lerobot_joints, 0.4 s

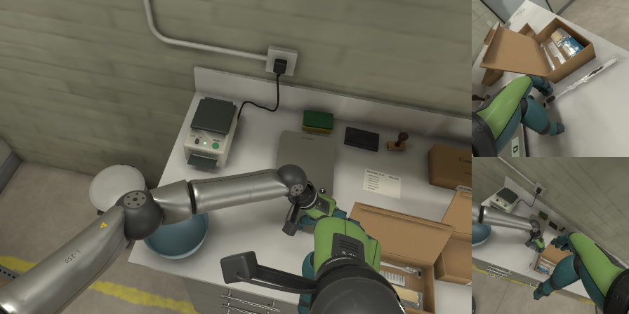R joints 109 24 -69 97 -96 91 -132, 505 0 405, 0 0 -100, 89 46 0, 96, tips 15 -12 123, 21 106 124, 4 106 125, -13 107 122, -28 104 102. L joints 75 15 -79 43 97 -52 -37, 726 68 16, -1 0 -100, -56 83 0, 71, tips 15 -3 125, 24 -89 126, 6 -90 125, -10 -40 66, -22 -39 59. Camera 323 -18 880, 39 39 -84, 74 -68 3
{"right_j1.pos": 109.2, "right_j2.pos": 24.2, "right_j3.pos": -69.3, "right_j4.pos": 97.3, "right_j5.pos": -96.1, "right_j6.pos": 90.9, "right_j7.pos": -132.5, "right_grip.pos": 100, "right_thumb_x.pos": 14.9, "right_thumb_y.pos": -12.0, "right_thumb_z.pos": 123.1, "right_index_x.pos": 21.1, "right_index_y.pos": 105.6, "right_index_z.pos": 124.2, "right_middle_x.pos": 3.9, "right_middle_y.pos": 106.3, "right_middle_z.pos": 125.3, "right_ring_x.pos": -12.6, "right_ring_y.pos": 106.7, "right_ring_z.pos": 121.6, "right_little_x.pos": -28.2, "right_little_y.pos": 104.3, "right_little_z.pos": 102.2, "left_j1.pos": 74.6, "left_j2.pos": 15.2, "left_j3.pos": -79.4, "left_j4.pos": 43.2, "left_j5.pos": 96.8, "left_j6.pos": -52.3, "left_j7.pos": -36.8, "left_grip.pos": 74, "left_thumb_x.pos": 15.1, "left_thumb_y.pos": -3.0, "left_thumb_z.pos": 124.8, "left_index_x.pos": 23.7, "left_index_y.pos": -89.4, "left_index_z.pos": 125.6, "left_middle_x.pos": 6.3, "left_middle_y.pos": -89.5, "left_middle_z.pos": 125.3, "left_ring_x.pos": -9.9, "left_ring_y.pos": -40.0, "left_ring_z.pos": 65.8, "left_little_x.pos": -21.7, "left_little_y.pos": -39.1, "left_little_z.pos": 59.3}

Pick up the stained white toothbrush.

{"right_j1.pos": 109.2, "right_j2.pos": 24.2, "right_j3.pos": -69.3, "right_j4.pos": 97.3, "right_j5.pos": -96.1, "right_j6.pos": 90.9, "right_j7.pos": -132.5, "right_grip.pos": 100, "right_thumb_x.pos": 14.9, "right_thumb_y.pos": -12.0, "right_thumb_z.pos": 123.1, "right_index_x.pos": 21.1, "right_index_y.pos": 105.6, "right_index_z.pos": 124.3, "right_middle_x.pos": 3.9, "right_middle_y.pos": 106.3, "right_middle_z.pos": 125.3, "right_ring_x.pos": -12.6, "right_ring_y.pos": 106.7, "right_ring_z.pos": 121.6, "right_little_x.pos": -28.2, "right_little_y.pos": 104.3, "right_little_z.pos": 102.2, "left_j1.pos": 74.7, "left_j2.pos": 17.2, "left_j3.pos": -80.6, "left_j4.pos": 47.3, "left_j5.pos": 94.6, "left_j6.pos": -50.5, "left_j7.pos": -31.1, "left_grip.pos": 61, "left_thumb_x.pos": 15.3, "left_thumb_y.pos": -9.3, "left_thumb_z.pos": 124.4, "left_index_x.pos": 23.5, "left_index_y.pos": -82.5, "left_index_z.pos": 125.6, "left_middle_x.pos": 6.3, "left_middle_y.pos": -82.1, "left_middle_z.pos": 125.8, "left_ring_x.pos": -9.9, "left_ring_y.pos": -40.0, "left_ring_z.pos": 66.4, "left_little_x.pos": -21.6, "left_little_y.pos": -39.1, "left_little_z.pos": 60.0}
